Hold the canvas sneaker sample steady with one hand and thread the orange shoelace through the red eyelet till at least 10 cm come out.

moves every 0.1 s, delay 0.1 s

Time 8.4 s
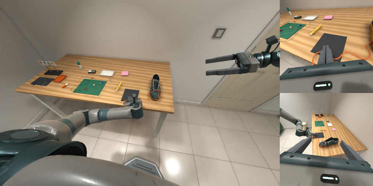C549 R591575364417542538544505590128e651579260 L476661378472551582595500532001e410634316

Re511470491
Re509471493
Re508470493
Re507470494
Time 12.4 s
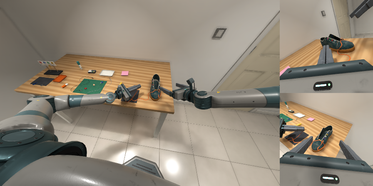C549 R550624372474548584596502529118e637553287 L502638393583514553549524416001e374601319

R472533502500517499500 L521495508504519517500
R474533502500516499500 L523497506504518518500e520475533
R475533502500516499500 L526500504504516519500e524469538
R478533501501516499500 L527503504503513520500e528462541
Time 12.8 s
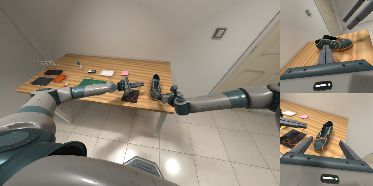C549 R541636373491549587600501510118e622566300 L509637395589529536525536410001e380595328

R479533500502515499500 L527505506503511521500e532461541
R480533500503515499500 L525507508502508522500e535463538
R482531500503514500500 L522507509502505521500e535471532
R487522499503510500500 L515505507501502516500
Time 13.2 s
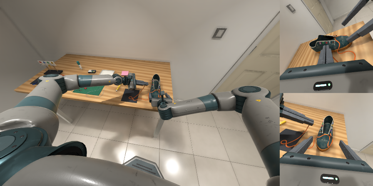C549 R534647374507547588600500492118e606581307 L518640398583549528505542409001e390583340

hold
hold
hold
hold
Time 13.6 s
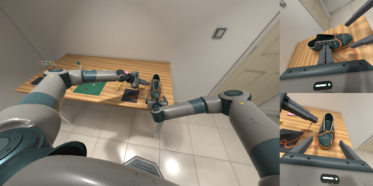C549 R532650374511545589599500487118e602586308 L519641399579555527502543410002e393580343

hold
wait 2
R502498499 L502498497
L503498497
hold
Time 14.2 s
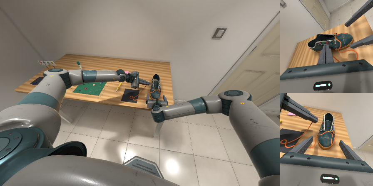C549 R532650374511545589599500488118e602585308 L520641399579555527502542409002e394580343

hold
hold
hold
R501507505 L503499497501500500500
R502515511499500500500 L505500497
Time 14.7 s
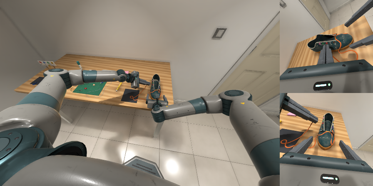C549 R532650374511545589599500488118e602586308 L520641399579555528502543410002e394581343

R502520515 L507500497
R502519515 L507500497
R502516512 L507500497501501500500
R502512509 L506500496
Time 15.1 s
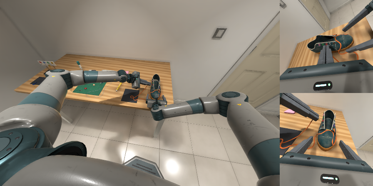C549 R533657379511546588599500487118e600588307 L522641398579555528502543410002e395582343

R501508506 L505499497
R501504504 L504499497
hold
hold
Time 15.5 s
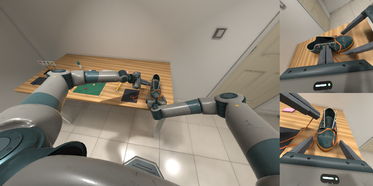C549 R533660381511546588599500488118e600590307 L523641398579555528501544410002e396582344

hold
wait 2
R501499499500500500464
hold
hold
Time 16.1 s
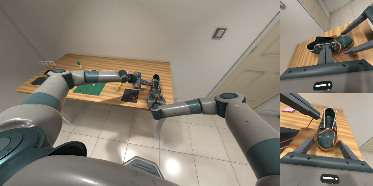C549 R533659381511546588599500488083e600590308 L523641398579554528501544410002e396582344

R501500500
hold
R501500500
hold
hold
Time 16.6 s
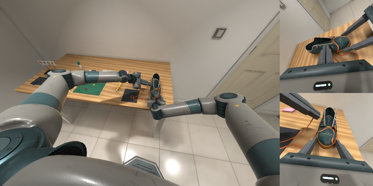C549 R533660381511546588599500488083e600590308 L523641398579555528501544410002e396582344

R501499501501500500520 L501499499
R501500503 L501499501
R502500508503500500500 L502499503500499500500
R502499514504500500500 L502498504
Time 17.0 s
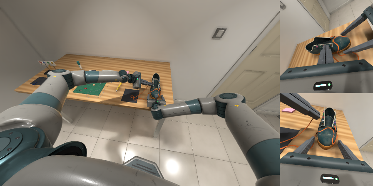C549 R533660383511545589599500488103e599590307 L523641399579555528501544410002e396582344

R503498520506500500500 L502498505
R503498524507500499500e491502503 L501498506
R503499524507500499500 L501499505
R503498522506500499500 L502499503500499500500
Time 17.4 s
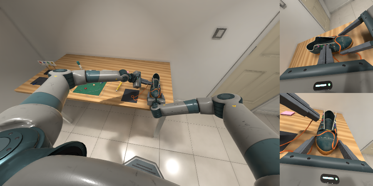C549 R534660390512538592599500488103e597591308 L524641401579555528502544410002e397582344

R503499516505500500500
R502498510
hold
hold
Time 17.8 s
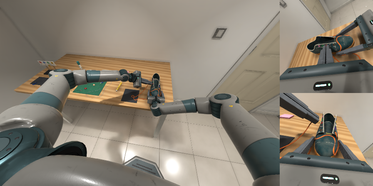C549 R535660395512534593599500487103e595592308 L524641402579555529503544410002e398582345

hold
hold
R501499499501500500490
R501499499501500500490
R501499499500500500490
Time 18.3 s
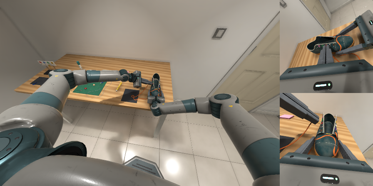C549 R535660395512534593599500488098e595592308 L524641402579554529503544410002e398582345

R501499499500500500500
hold
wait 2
R501499499500500500504
hold
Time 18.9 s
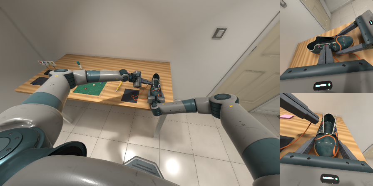C549 R535660395512534593599500488097e595592308 L524641402579555529503544410002e398582345

hold
hold
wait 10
R501498500501500500510
R501497502
